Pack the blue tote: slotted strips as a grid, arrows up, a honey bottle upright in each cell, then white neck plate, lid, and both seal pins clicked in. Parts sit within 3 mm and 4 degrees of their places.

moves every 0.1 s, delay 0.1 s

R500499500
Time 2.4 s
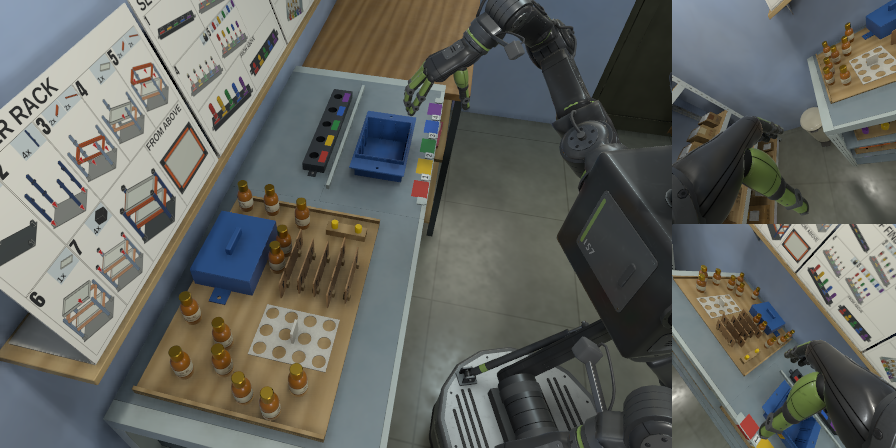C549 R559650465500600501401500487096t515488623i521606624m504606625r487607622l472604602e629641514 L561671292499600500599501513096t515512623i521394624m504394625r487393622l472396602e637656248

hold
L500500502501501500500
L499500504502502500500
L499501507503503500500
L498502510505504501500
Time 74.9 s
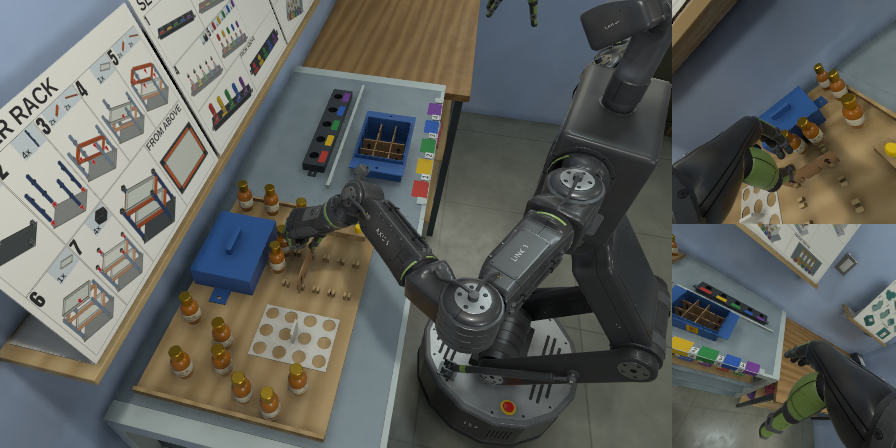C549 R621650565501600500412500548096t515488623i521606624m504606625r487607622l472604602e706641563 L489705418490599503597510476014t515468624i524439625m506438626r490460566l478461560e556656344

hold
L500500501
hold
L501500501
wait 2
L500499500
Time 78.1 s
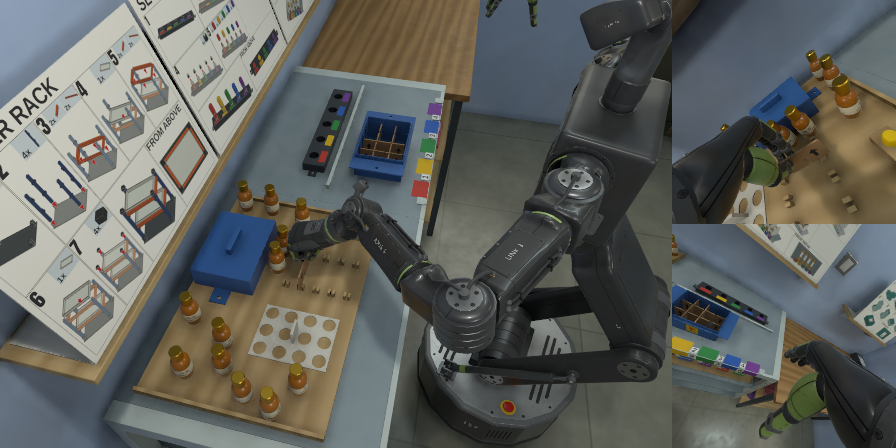C549 R621650565501600500412500548096t515488623i521606624m504606625r487607622l472604602e706641563 L489712419490599502596510474000t515461624i524448625m506447626r490460560l479461555e555657345

L502451503499515500500i499503499r500499498
L504454509499518500500m500503498l500499499
L509464520499518499500t501494498
L515475534499518499500r499498499
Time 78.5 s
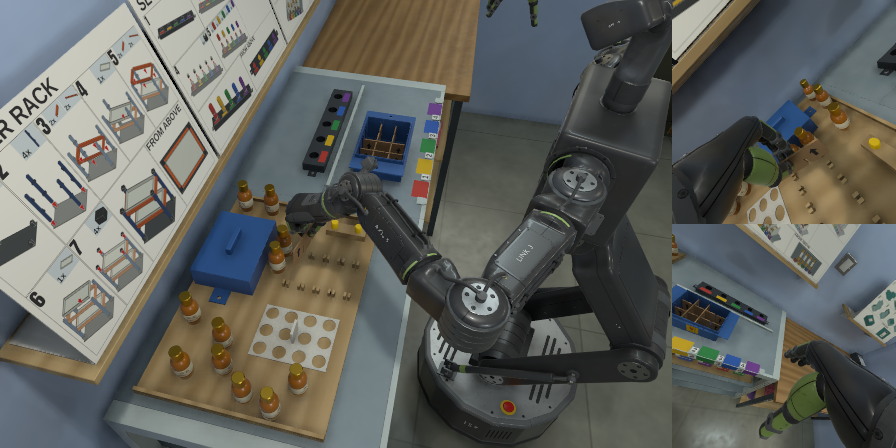C549 R621649564501600500412500548096t515488623i521606624m504606625r487607622l472604602e706641563 L491693423491600503587509452000t515461624i524447625m507447625r491459558l479460553e556653344

L520485543499517499500r499499500l500499500
L522493548500515499500e481494523
L523498549500515499500
L524499549500516500500t501495499
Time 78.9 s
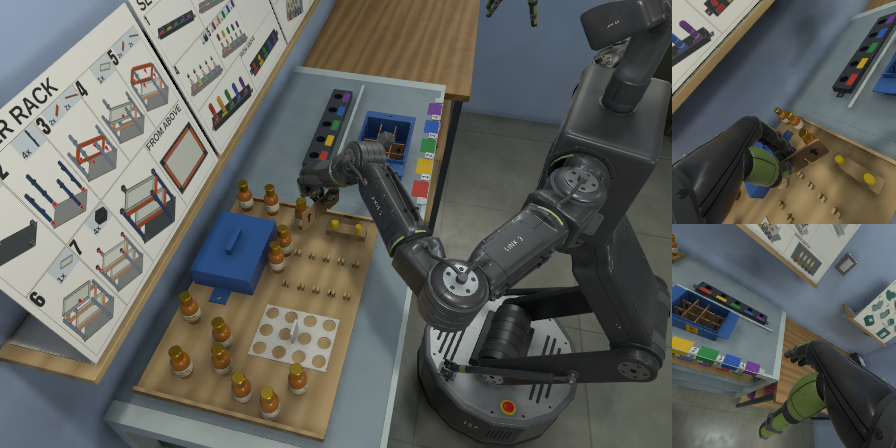C549 R621650565501600500412500548096t515488623i521606624m504606625r487607622l472604602e706641563 L499690441493600504575508434000t515462624i524447625m507447625r490458558l479459553e550652350

L524500548500515499500m499503499
L523500548499515499500
L523500548499515499500e481497536
L523499549500516500500e483496538
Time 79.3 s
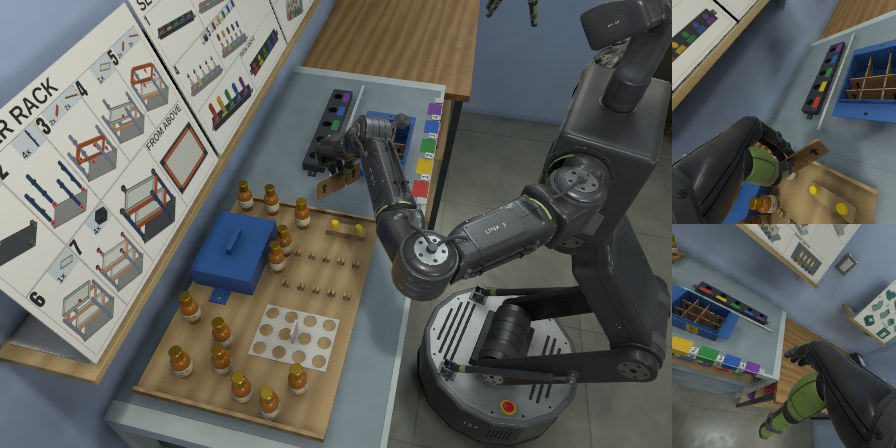C549 R621650565501600500412500548096t515488623i521606624m504606625r487607622l472604602e706641563 L509690462495600503558506419000t515462624i524447625m506447626r490458558l478459553e541651363

L523499548500516500500e485498540
L524500547500515499500e487498542
L524499548500515499500e489499544
L523499548500516500500e492498543
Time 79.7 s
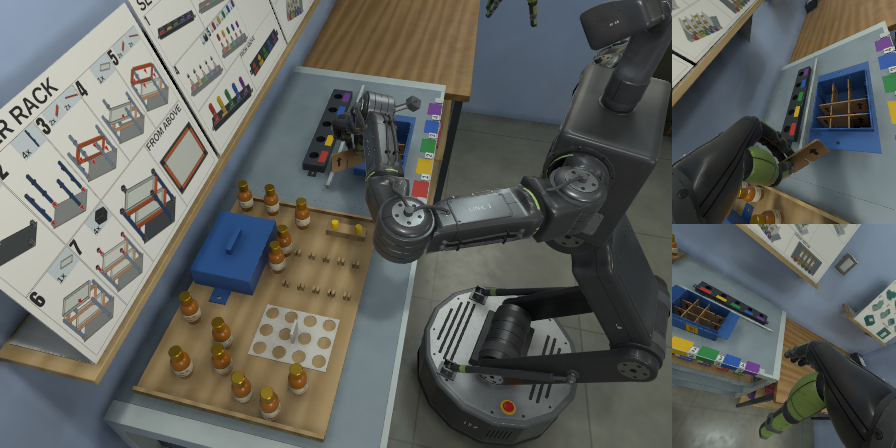C549 R621650565501600500412501548096t515488623i521606624m504606625r487607622l472604602e706641563 L518690483497600503538504407000t515462624i524447625m506447626r490458558l478459553e534650381

L523500548500516500500
L523499547500515499500
L524498547500515499500
L523499547500515500500
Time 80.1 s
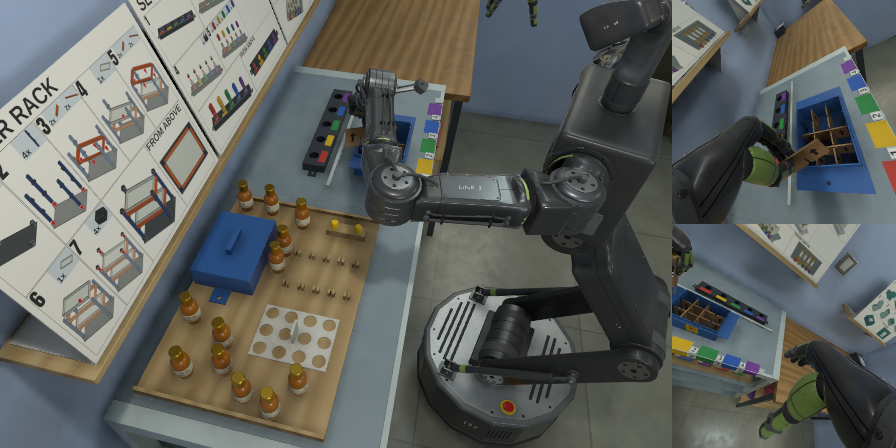C549 R621650565501600500412501548096t515488623i521606624m504606625r487607622l472604602e706641563 L528690505498600502515502401000t515462624i524447625m506447626r490458558l478459553e531650401

L523500547501514500500
L523501547501513500500e511502551
L522505543500513499500e514504548
L518510536500515499500e515509542
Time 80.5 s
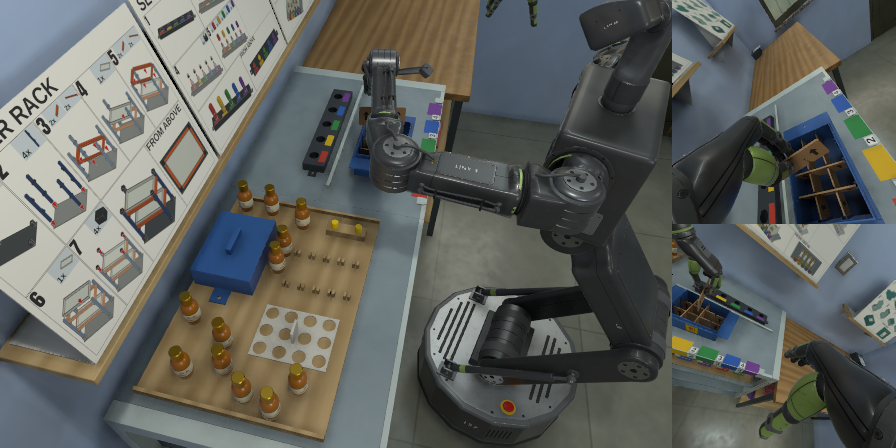C549 R621650565501600500412500548096t515488623i521606624m504606625r487607622l472604602e706641563 L539691528500600502491501400000t515462624i524447625m506447626r490458558l478459553e535652428

L512515524500514500500
L505515510501508500500
L501512501501504500500
L500506498
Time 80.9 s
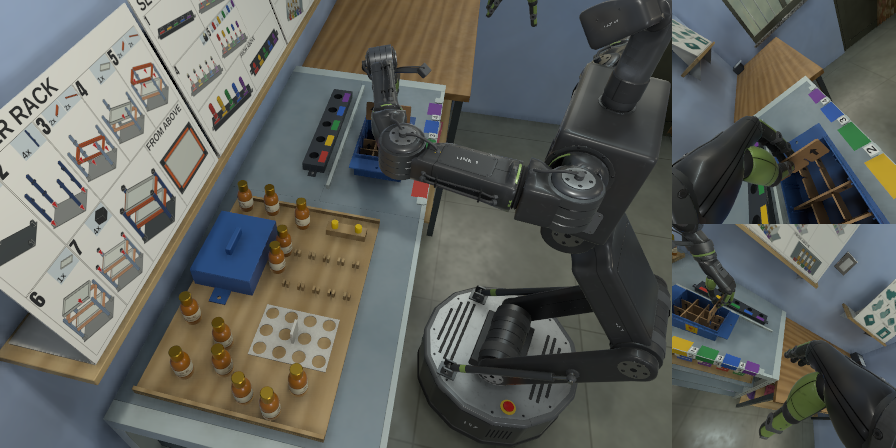C549 R621650565501600500412500548096t515488623i521606624m504606625r487607622l472604602e706641563 L542698535501600501477501403000t515462624i524447625m506447626r490458558l478459553e539657436

hold
hold
hold
L500499498t500494498i499503499
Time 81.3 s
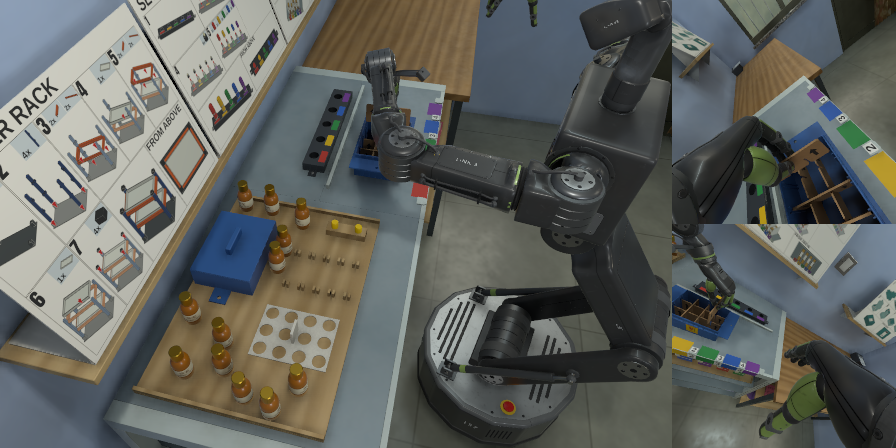C549 R621650565501600500412500548096t515488623i521606624m504606625r487607622l472604602e706641563 L542698535500600501477501403000t515462624i524447625m506447626r490458558l478459553e539657436

L500500498
L500503496501500501500
L501507495502501501500
L501509496
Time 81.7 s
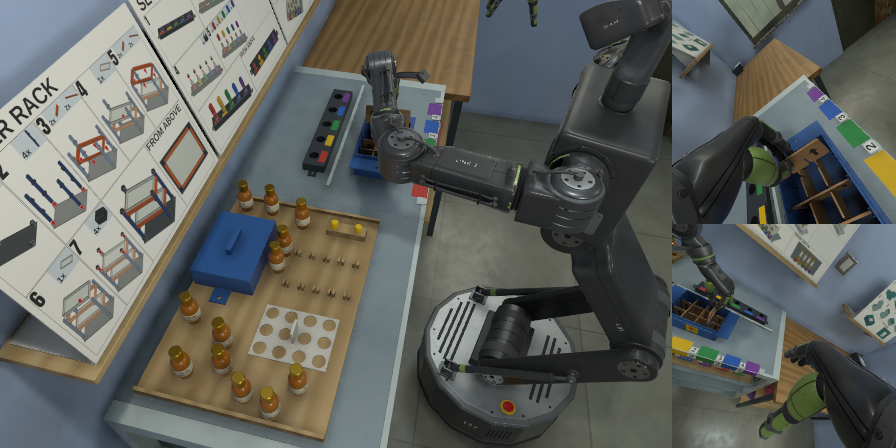C549 R621650565501600500412500548096t515488623i521606624m504606625r487607622l472604602e706641563 L542700534499600502477502403000t515461624i524447626m506447626r490458558l478459553e539657435

L501508498501500500500
L501504499
hold
hold
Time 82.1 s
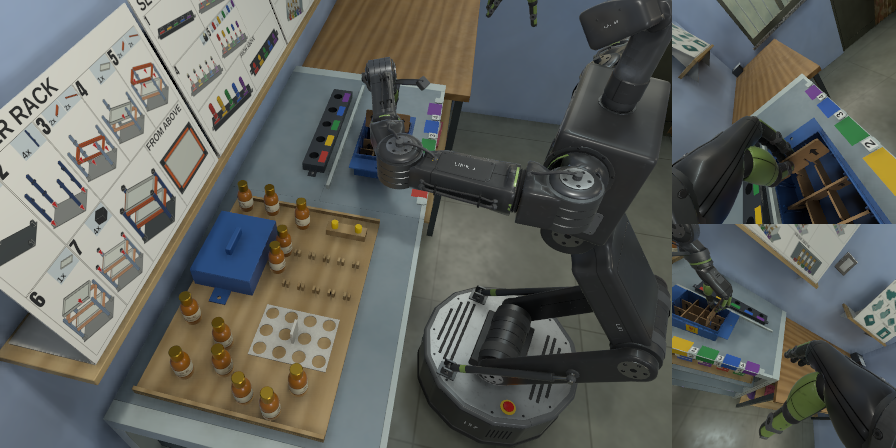C549 R621650565501600500412500548096t515488623i521606624m504606625r487607622l472604602e706641563 L542703534499600503476503403000t515461624i524447626m506447626r490458558l478459553e538660434

hold
hold
L500499498
hold
L500498498
L500498498
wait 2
L500500499501501500500
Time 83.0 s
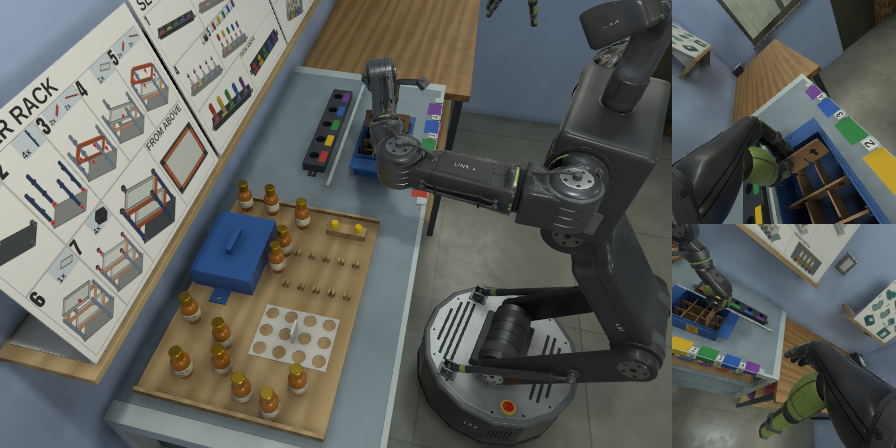C549 R621650565501600500412500548096t515488623i521606624m504606625r487607622l472604602e706641563 L542702534499600503476503403000t515461624i524447626m506447626r490458558l478459553e538660434

L500501499502501499500
L501504498
L501506498
L501507499
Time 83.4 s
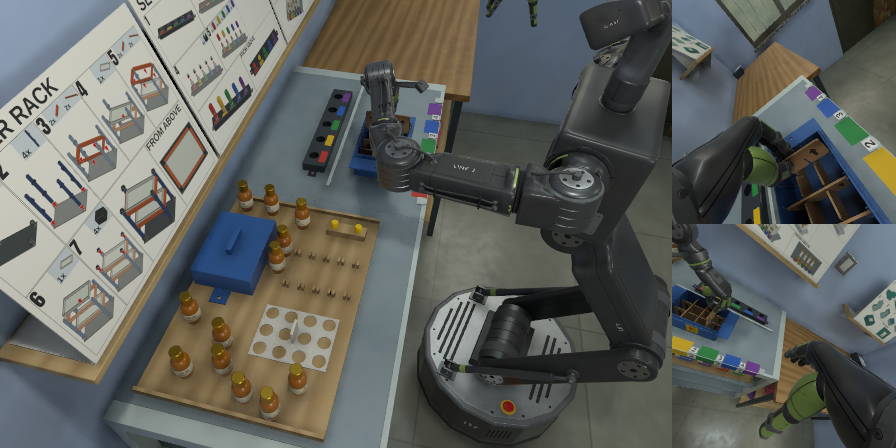C549 R621650565501600500412500548096t515488623i521606624m504606625r487607622l472604602e706641563 L542704534500600505475505403000t515461624i524447626m506447626r490458558l478459553e538661433

L500507499
hold
L500501498
hold
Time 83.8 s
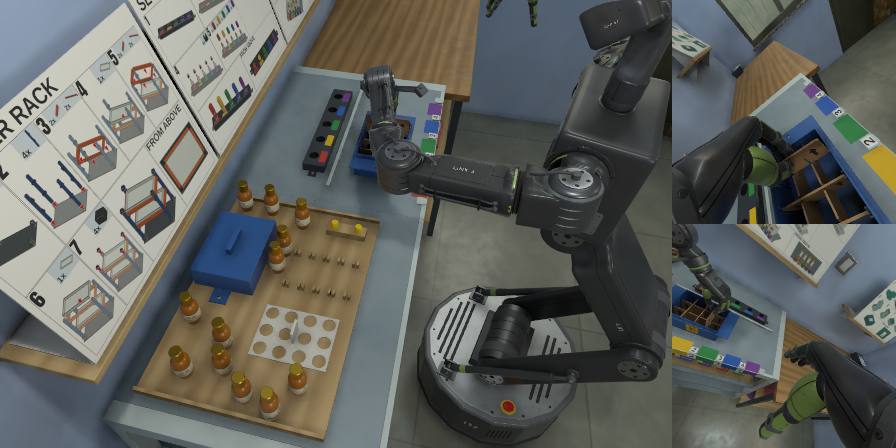C549 R621650565501600500412500548096t515488623i521606624m504606625r487607622l472604602e706641563 L542707534500600505475505403000t515461624i524447626m506447626r490458558l478459553e538663433

L501499499
L501499499t501492498i499504499r500500501
L501503499t502488496i498506498m500505498r500499500
L501509499t502486495i498508497m500506497r500499499l500500499
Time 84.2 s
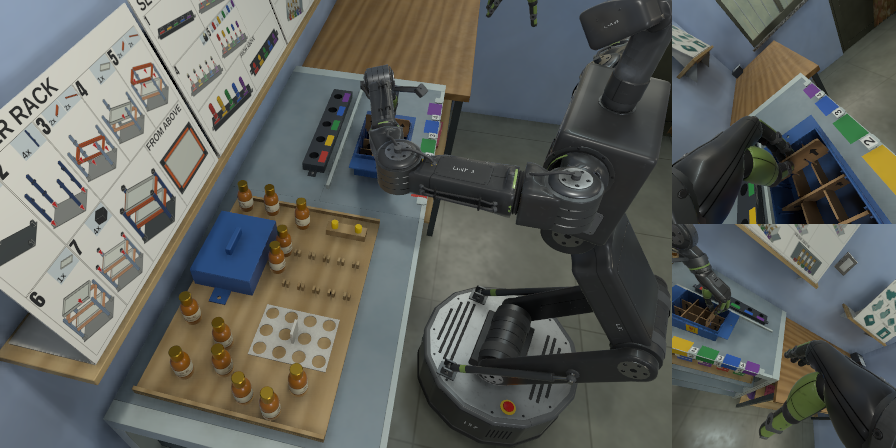C549 R621650565501600500412500548096t515488623i521606624m504606625r487607622l472604602e706641563 L542707534500600505475505403000t515461624i524447626m506447626r490458559l478459553e538663433

L501515499t502485495m500507497r500499498l500499498
L501518499
L500520499r500500498
L500519499e502507502
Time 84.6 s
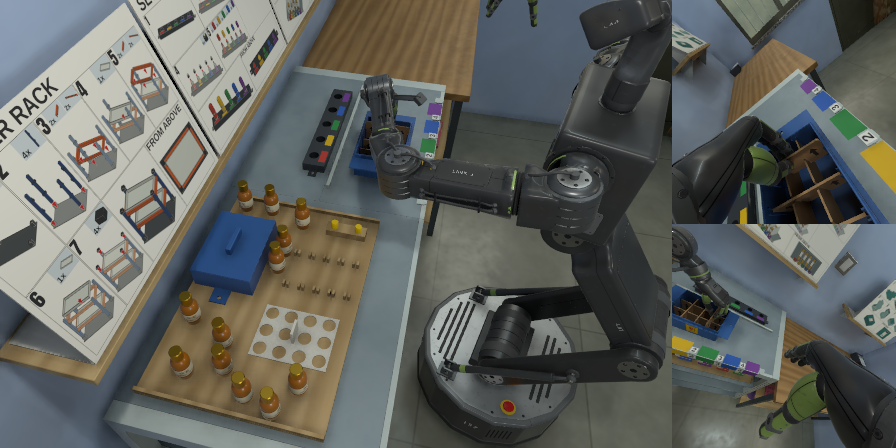C549 R621650565501600500412500548096t515488623i521606624m504606625r487607622l472604602e706641563 L542714534500600505475505403000t515460624i524447626m507447626r490457557l478458552e539667433

L501515499
L501510499500500501500
L501505498
hold
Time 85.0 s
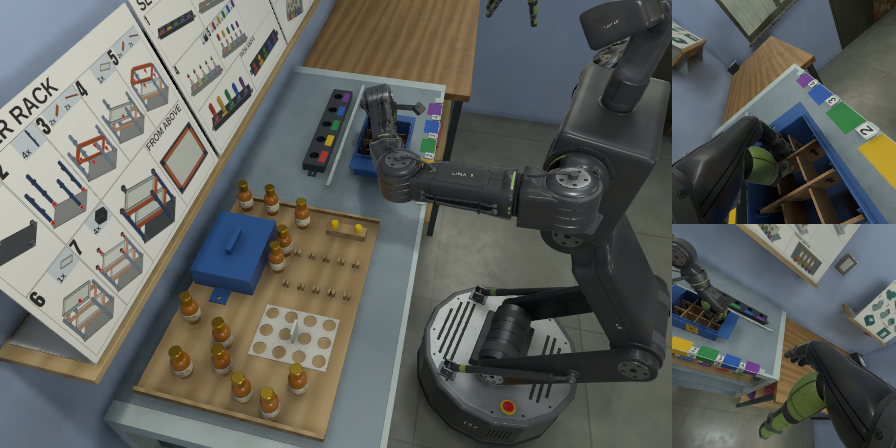C549 R621650565501600500412500548096t515488623i521606624m504606625r487607622l472604602e706641563 L542720534500600505475505403000t515460624i524447626m507447626r490457556l478458551e539670433

hold
L500499499t501493497i499504498m499504498
Lt500501500i500501500m500501500
Lt500502500i500498500m500498500
Lt500504500i500496500m500495500
Lt500506500i501490500m500491499r500501502l500501501
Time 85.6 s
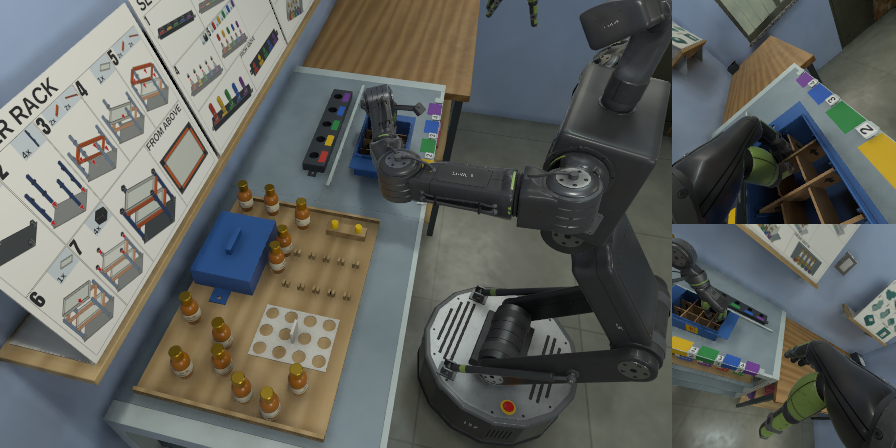C549 R621650565501600500412500548096t515488623i521606624m504606625r487607622l472604602e706641563 L542720534500600505475505403001t515463624i524446626m507446626r490457556l478458551e539670433

Li500493500m500493499r500503503l500500503
Lt500502500i500496500m500496500r500502506l500501504
Li499500500m500499500r500501504
L501492499i500501500r500500503l501502505
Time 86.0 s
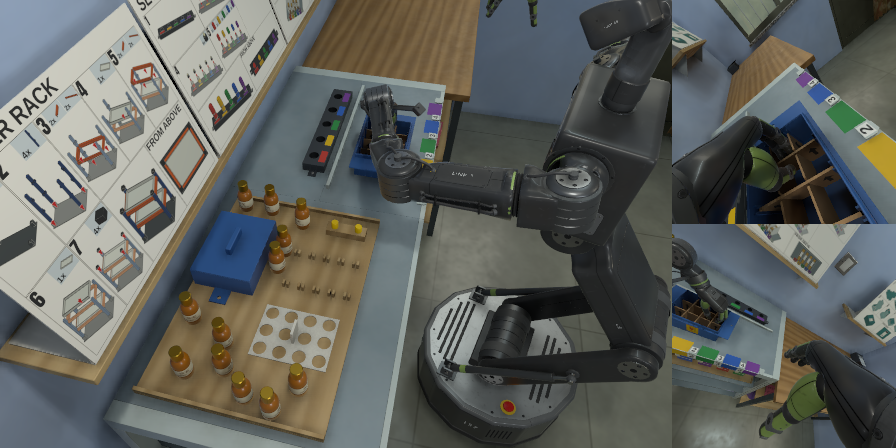C549 R621650565501600500412500548096t515488623i521606624m504606625r487607622l472604602e706641563 L542720534500600505475505403013t515467624i524439626m507439625r490460561l478459555e539670433

L500481499r500500502l501502503
L499469498500499500500t500512500i500489500m500488500r500500502l501501503
L499462497500496500500i500488500r500500502
L495459490500493500500r500500502l500500502
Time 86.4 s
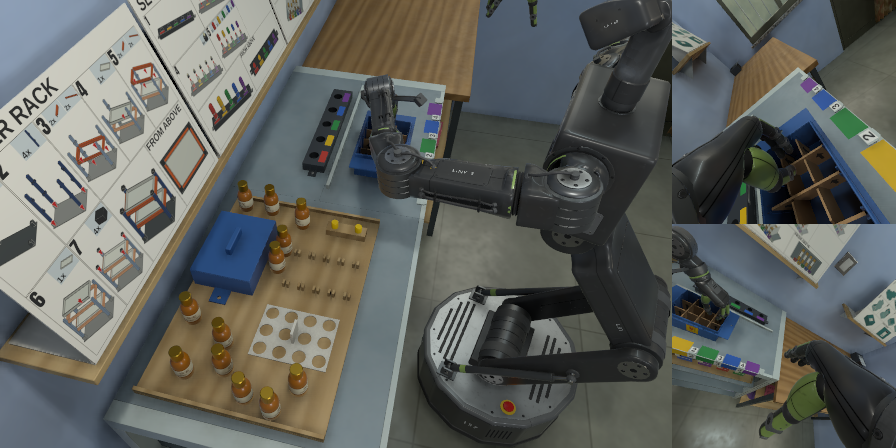C549 R621650565501600500412500548096t515488623i521606624m504606625r487607622l472604602e706641563 L542709534499600505478505403029t515475624i524431626m507431625r490460564l479461559e538664433

L487460480499489499500r500500502l500500501
L478467469499487499500r500500502e488476471
L472480462499487500500
L469491457499488500500
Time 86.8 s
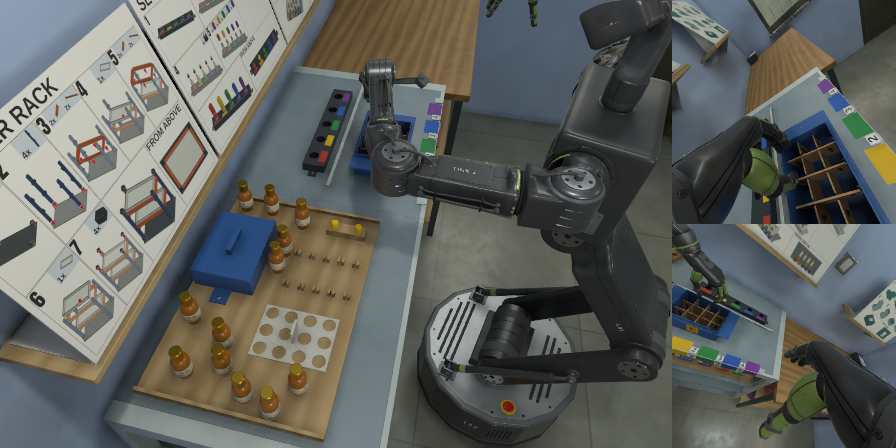C549 R621650565501600500412500548096t515488623i521606624m504606625r487607622l472604602e706641563 L535697524499600504493504400036t515479624i524427626m507428625r490460566l479461560e534656425

L469498456499489499500
L468500456499490499500
L468500456499490500500e497498461
L469500456499490500500e499496462
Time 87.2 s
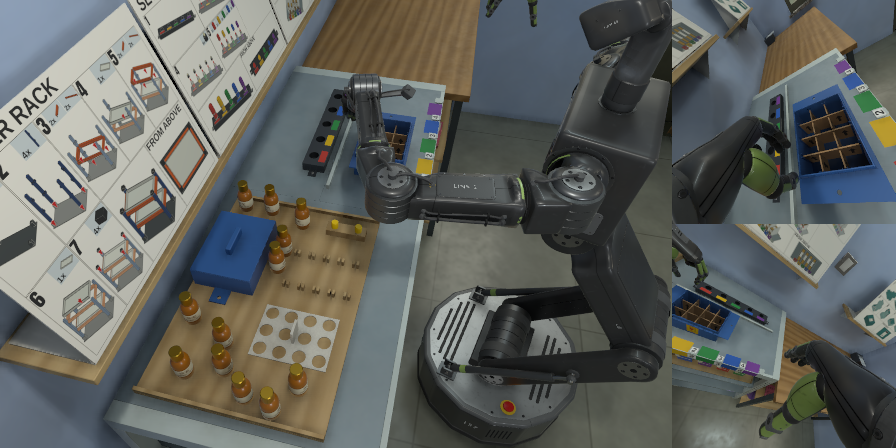C549 R621650565501600500412500548096t515488623i521606624m504606625r487607622l472604602e706641563 L521696506500600503509503400036t515479624i524427626m507428625r490460566l479461560e531655407

L469500456499489500500e501498464
L469500456499489500500e503500466
L468500456499490500500e504500467
L468500456499490499500e505500470
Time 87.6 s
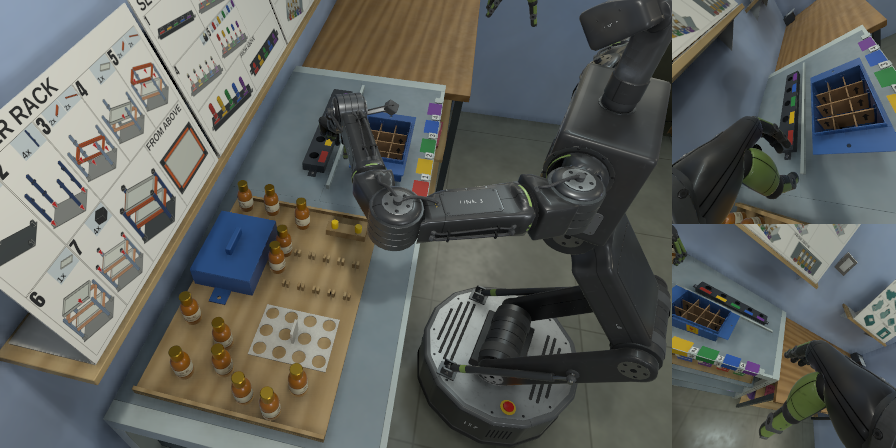C549 R621650565501600500412500548096t515488623i521606624m504606625r487607622l472604602e706641563 L508696487499600502525502403036t515479624i524427626m507428625r490460566l479461560e532654391

L468500456499490499500e506500472
L468500456499490500500e507500473
L468501456499491500500e508501475
L471504460499491500500e507502479
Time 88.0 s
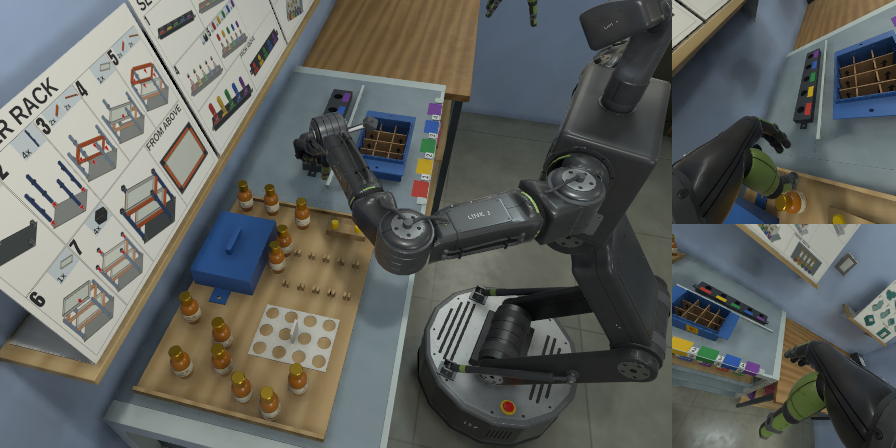C549 R621650565501600500412500548096t515488623i521606624m504606625r487607622l472604602e706641563 L494697468500600501540501408036t515479624i524427626m507428625r490460566l479461560e535654378

L476509466499489500500e507503483
L484513477499491500500e504504490
L493514489500495500500e502504495
L498512497
